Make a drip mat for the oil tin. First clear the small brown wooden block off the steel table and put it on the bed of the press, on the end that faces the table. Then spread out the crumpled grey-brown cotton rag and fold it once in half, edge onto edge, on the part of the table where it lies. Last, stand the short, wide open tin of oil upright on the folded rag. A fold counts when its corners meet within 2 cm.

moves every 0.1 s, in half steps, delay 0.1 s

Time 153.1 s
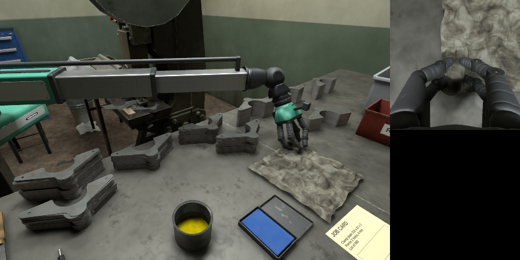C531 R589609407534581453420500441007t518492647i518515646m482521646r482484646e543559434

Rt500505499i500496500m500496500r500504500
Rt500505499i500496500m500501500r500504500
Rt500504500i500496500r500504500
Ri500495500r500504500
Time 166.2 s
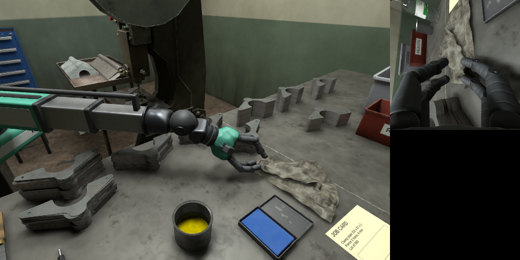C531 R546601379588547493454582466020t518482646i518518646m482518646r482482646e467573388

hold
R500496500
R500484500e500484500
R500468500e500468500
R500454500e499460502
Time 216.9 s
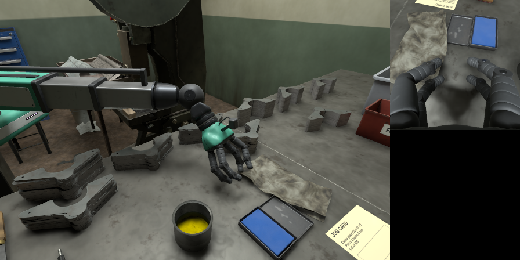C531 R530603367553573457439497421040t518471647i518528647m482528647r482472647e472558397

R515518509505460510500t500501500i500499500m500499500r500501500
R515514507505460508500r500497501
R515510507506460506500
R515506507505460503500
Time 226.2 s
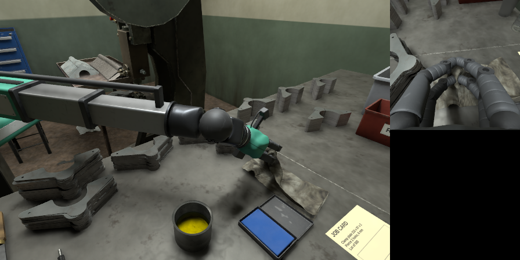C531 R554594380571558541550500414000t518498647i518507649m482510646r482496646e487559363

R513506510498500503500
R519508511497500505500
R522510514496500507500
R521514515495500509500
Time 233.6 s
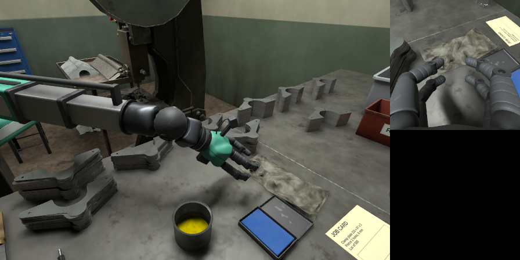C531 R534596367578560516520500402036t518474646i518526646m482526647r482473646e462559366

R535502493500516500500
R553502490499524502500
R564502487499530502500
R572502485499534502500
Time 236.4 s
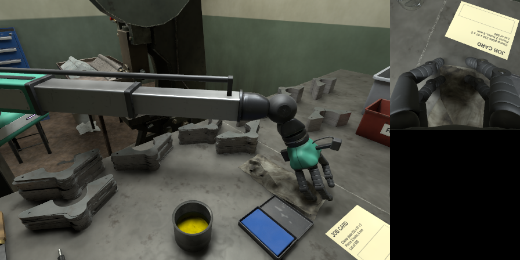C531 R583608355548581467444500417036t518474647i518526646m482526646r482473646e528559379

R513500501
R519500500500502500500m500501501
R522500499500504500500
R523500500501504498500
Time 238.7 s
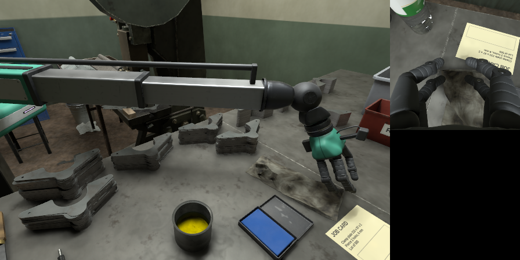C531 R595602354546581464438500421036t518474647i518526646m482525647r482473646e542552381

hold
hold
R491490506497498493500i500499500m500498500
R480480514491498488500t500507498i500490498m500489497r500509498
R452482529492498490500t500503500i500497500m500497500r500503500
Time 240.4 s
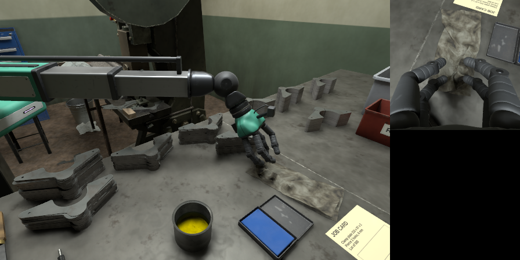C531 R553600380553578465445500417029t518478646i518523647m482523646r482478646e496552403

hold
R500500500
hold
R502504501502500504500
R501512503505500508500
R501518503508500514500
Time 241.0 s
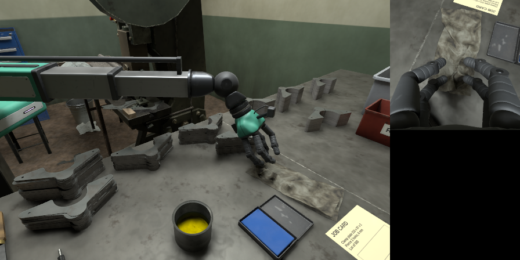C531 R554601380551579466445500417029t518478646i518523647m482523646r482478646e498552403

R502524504512500519500
R504528505515500521500
R503526502514500523500
R502520501512500519500
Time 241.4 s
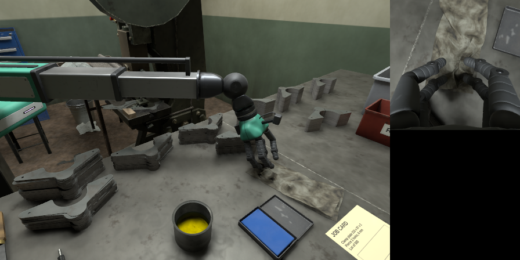C531 R554606381539588474445500417029t518478646i518523647m482523646r482478646e506552399

R502512501509500512500
R500506500505500508500
R500502500
hold
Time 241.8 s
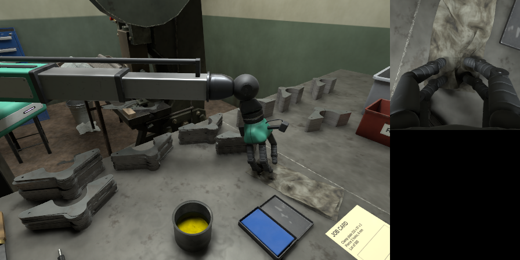C531 R554609381531593479445500417029t518478646i518523647m482523646r482477646e510552397

hold
Rt500505500i500495500m500496500r500505500
hold
Rt500505500i500495500m500496500
Rt500505500i500495500m500496500r500505500
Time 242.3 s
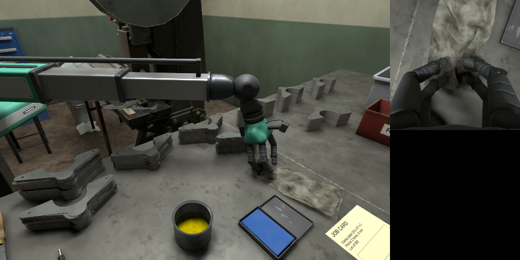C531 R554609381531593479445500417021t518482646i518519647m482520646r482481646e510552397

Rt500505500i500495500m500496500r500505500
Rt500505500i500495500m500496500r500505500
Rt500505500i500495500m500495500r500505500
Rt500505500i500495500m500495500r500505500
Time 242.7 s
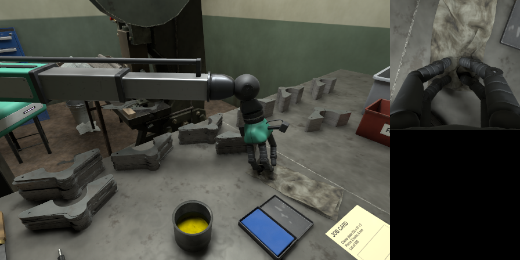C531 R554609381531593479445500417009t518488646i518513647m482515646r482486647e510552397

Rt500505500i500495500m500495500r500505500
Rt500505500i500495500m500495500r500505500
Rt500505500i500495500m500495500r500505500
Rt500505500i500494500m500495500r500506500
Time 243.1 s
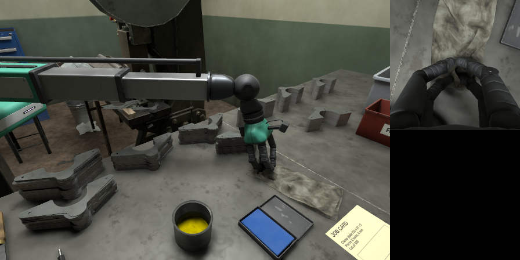C531 R554609381531593479445500417000t518494647i518508647m482510647r482491647e510552397

Rt500505500i500493500m500494500r500506500
Rt500505499i500492499m500493499r500507499
Rt500503499i500494498m500496499r500504499
Rt500511495i500485492m500486493r500515493
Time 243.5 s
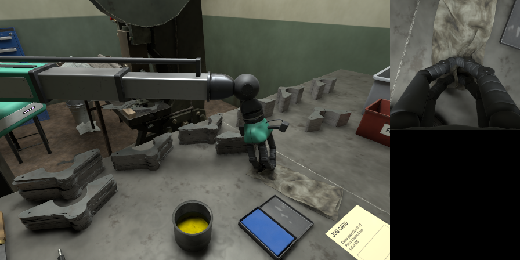C531 R554609382531593479445500417000t518495648i518507649m482510648r482492649e510552397

Rt500519490i500473484m500474486r500527485
Rt500527483i500462474m500463476r500538475
Rt500528482i500460472m500461474r500540473
hold
Rm500461474r500539473
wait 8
R500496500498502496500
R498492499494504491500
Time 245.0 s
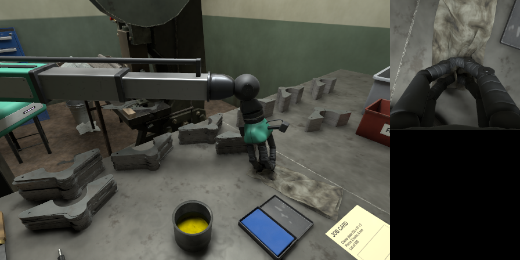C531 R554609381532592479444500417000t518497647i518506648m482509648r482493648e509552398

R496486500491506488500
R496482500491508485500
R495482501489512487500
R495482501490516489500
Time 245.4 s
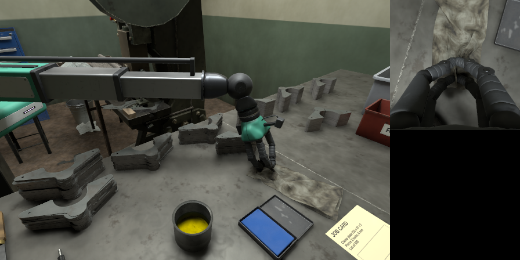C531 R553606381539587471440500420000t518497647i518506648m482509648r482493648e504552402

R494486499492518490500
R493490496494520491500
R492492498496520495500
R491494499495520497500
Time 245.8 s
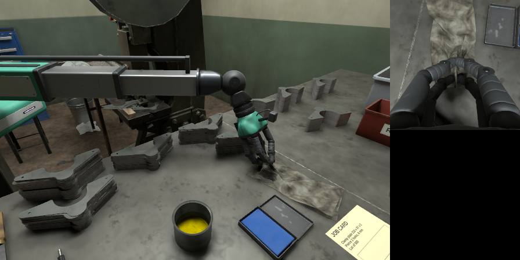C531 R552603380540583460429500430000t518497647i518506648m482509648r482493648e502552407

R494496499497516498500
R496498500498512499500
R498496499
hold
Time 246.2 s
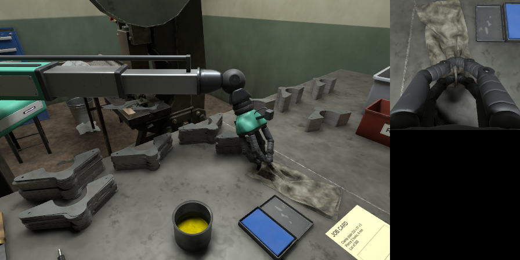C531 R550602380536581454422500438000t518497647i518506648m482509648r482493648e503552410

R500500500500500500500
hold
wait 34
R500500500495502504500
R500500500492504509500
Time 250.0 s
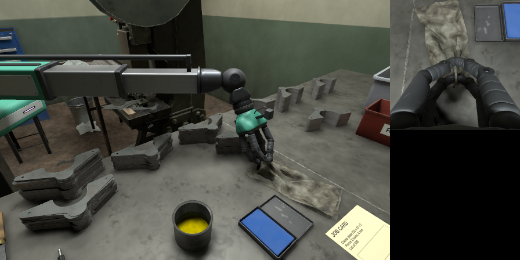C531 R550602380535581453421498438000t518497647i518506648m482509648r482493648e504552410

R502502504491506515500
R501500505489508519500
R501500505489510522500
R501500503492510521500
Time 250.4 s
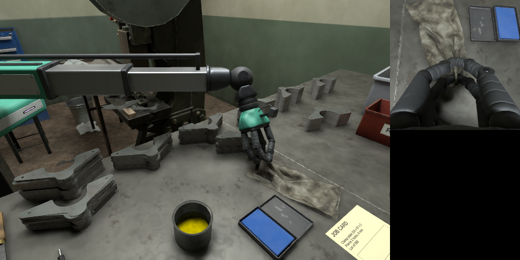C531 R550602381521581445419483444000t518497647i518506648m482509648r482493648e512552415

R502500501494510522500
R502500501495510523500
R504502500497510524500
R503502499500510523500
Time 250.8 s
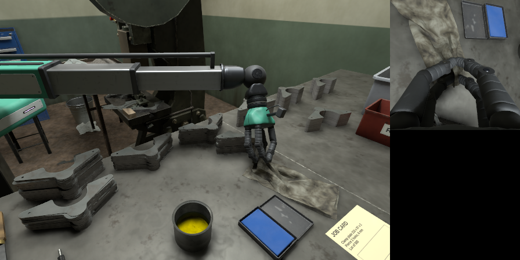C531 R550602381502581441420467451000t518497647i518506648m482509648r482493648e523552417

R502502501503512523500
R503502499504512521500
R502502497506512520500
R502502497509514520500
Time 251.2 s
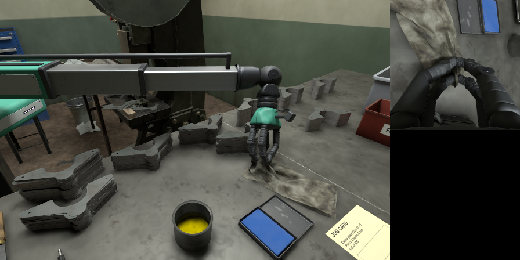C531 R550602381484582445422455457000t518497647i518506648m482509648r482493648e535552415

R501502498510514518500
R501502498510512518500
R501500498508510514500
R501498498505508510500
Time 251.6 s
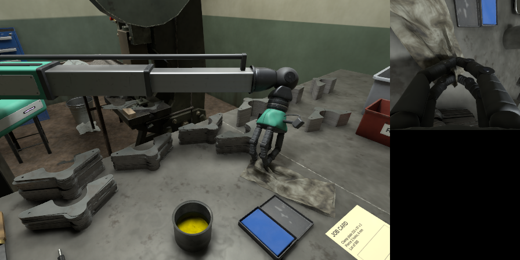C531 R550603380468582453424448460000t518497647i518506648m482509648r482493648e544552411

hold
hold
hold
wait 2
R500510500e501508498
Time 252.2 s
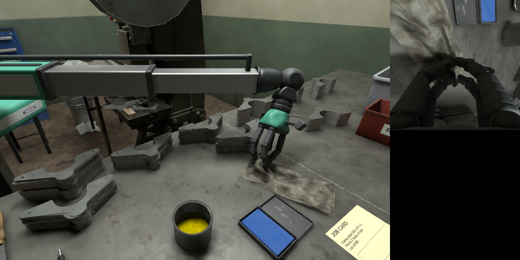C531 R550602380466582454425447461000t518497647i518506648m482509648r482493648e546552410

R500522500e501522498
R501530498e501528498
R500522500e501524498
R500510500
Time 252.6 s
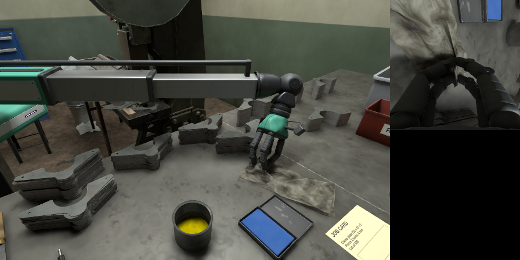C531 R550608380466582454425447461000t518497647i518506648m482509648r482493648e546557410

hold
hold
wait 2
R499500497
R497500493
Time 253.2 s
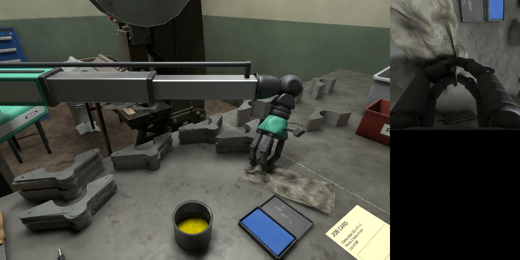C531 R550608380466582454425447461000t518497647i518506648m482509648r482493648e545557409

R496500491
R495500490
R496500491
R497500493
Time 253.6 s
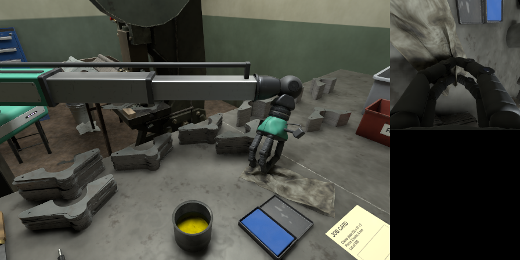C531 R549607378466582454425447461000t518497647i518506648m482509648r482493648e545557408

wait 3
Rt500524485i500464476m500464477r500535477
Rt500510492i500480487m500479488r500520488
Rt500494498i500501496m500499497r500500497
Rt500489500i500509499m500506499r500492499
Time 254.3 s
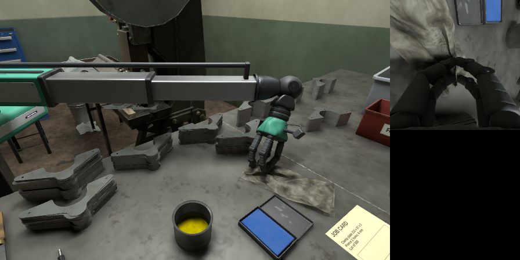C531 R548607378466582454425447461000t518495647i518506647m482509647r482493647e544557407

Rm500507500r500491500
Rt500494501r500492500
Rm500503500r500497500
hold
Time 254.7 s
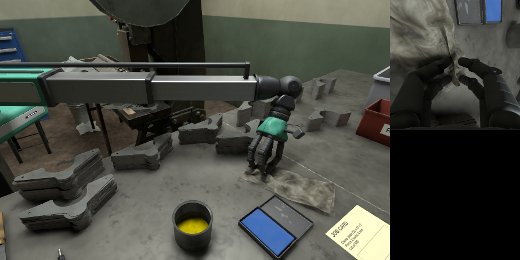C531 R548607378466582454425447461013t518486647i518514647m482515647r482484646e544557407

Rm500499500
Rr500501500
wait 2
R501496498
R501484498e501484498
R500466500e502468501
R499454502e502458501
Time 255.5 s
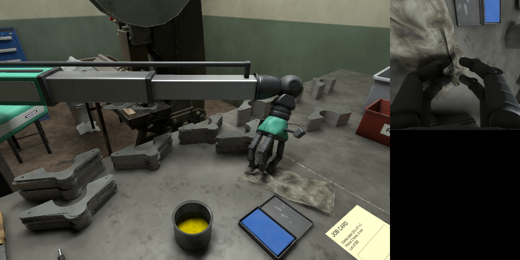C531 R549605378466582454425447461013t518485647i518515647m482515647r482485646e545553407

R500454500e502456501
R500462500e501462498
R500478500e501478498
hold
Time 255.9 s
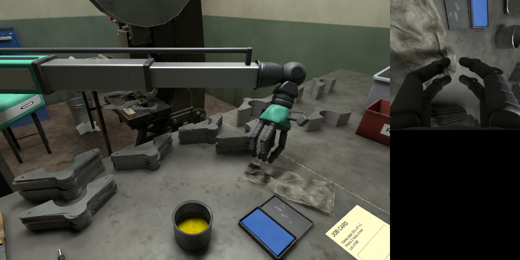C531 R548596378466582454425447461013t518485647i518515647m482515647r482485646e544545407

hold
hold
hold
R494506494503494495500
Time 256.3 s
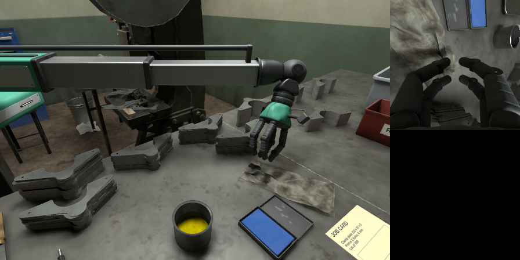C531 R548596378466582454425447461013t518485647i518515647m482515647r482485646e544545407

R487514487507488488500
R476520481511480481500
R473522479512474477500
R471518478511474474500
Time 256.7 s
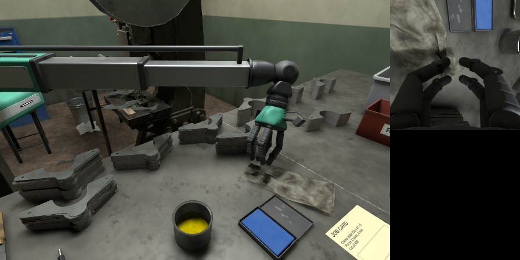C531 R545599374480588456425458449014t518485647i518515647m482515647r482485646e530545402

R472514476511474474500
R472508473509472473500
R471502475507472474500
R471498475505472473500
